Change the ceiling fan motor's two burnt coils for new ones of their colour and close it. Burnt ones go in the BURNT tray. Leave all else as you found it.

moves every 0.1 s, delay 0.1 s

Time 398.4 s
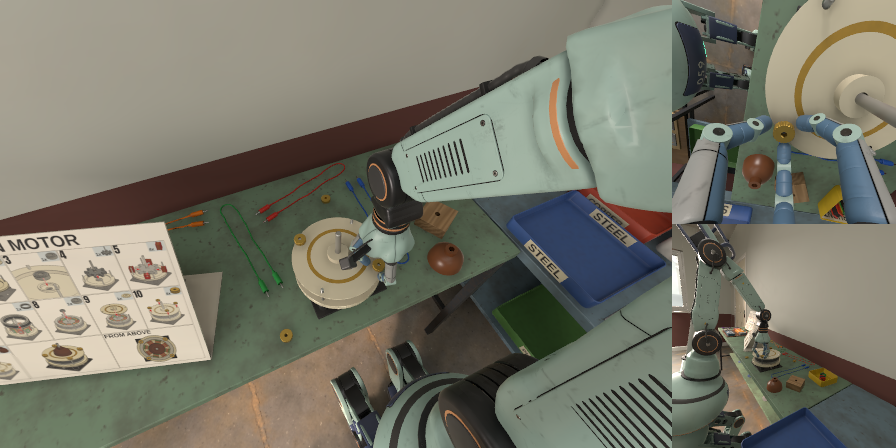C555 R525628315500600501473499596033t500476646i521512647m479513647e548505257 E475555

R500500500500441500500
R500500500500442500500
R500500500500441500500
R500500500500441500500
R500500500500441500500
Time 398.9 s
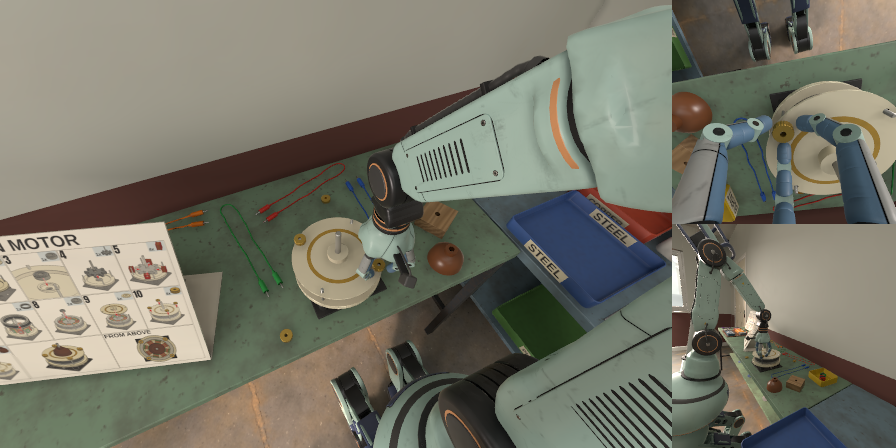C555 R525628315499600501402499519033t500476646i521512647m479513647e548505257 E475555

R500500500500441500500
R501500500500441500500
R501500500500441500500
R500500500500440500500
R500500500500441500500
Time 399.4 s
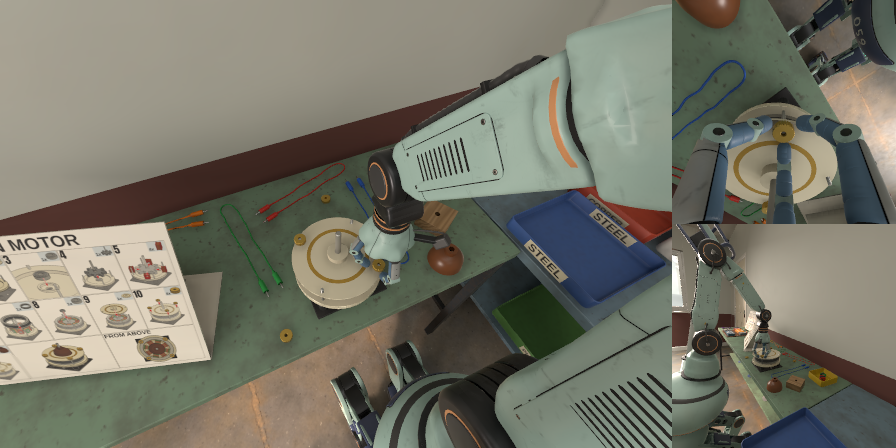C555 R526628315500600500440500420033t500476646i521512647m479513647e548505257 E475555

R500500500500445500500
R500500500500466500500
hold
hold
hold
